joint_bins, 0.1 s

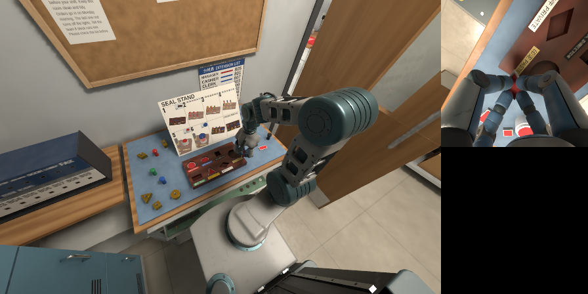R joints 79 -77 -4 134 1 49 5, 351 -174 86, 1 -1 -100, 99 -13 1, 14, tips 0 -17 157, 16 0 157, 0 16 156, -17 0 157. Torso joints 531. Base. Head -26 52. Camera 7 130 696, 55 -27 -79, -44 -90 0

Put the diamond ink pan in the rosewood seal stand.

120 123 124 131 127 128 164 0 128 128 128 128 128 128 128 128 128 128 128 128 128 128 128 128 128 128
